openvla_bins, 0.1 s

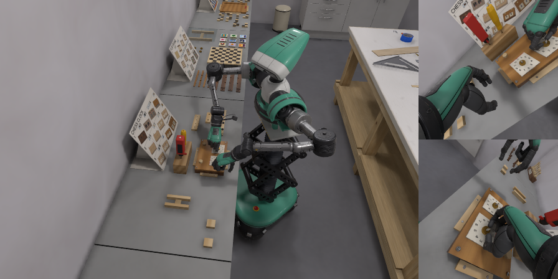R 45 54 1777, -2 73 68, -11 68 -73, 6, tips 13 32 106, 18 61 107, 7 45 64, -10 43 57, -22 41 52. L 74 149 1549, -1 73 68, 97 18 -18, 44, tips 15 -17 124, 24 -77 125, 7 -77 125, -10 -40 66, -21 -39 59. Base. Camera 2155, 1 -73 -68

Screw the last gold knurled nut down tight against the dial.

128 128 128 128 128 128 0 128 128 128 128 128 128 128 128 128 128 128 128 128 128 128 128 128 128 128 128 128 118 128 128 128 128 128 128 128 128 128 128 128 128 128 128 128 128 128 128
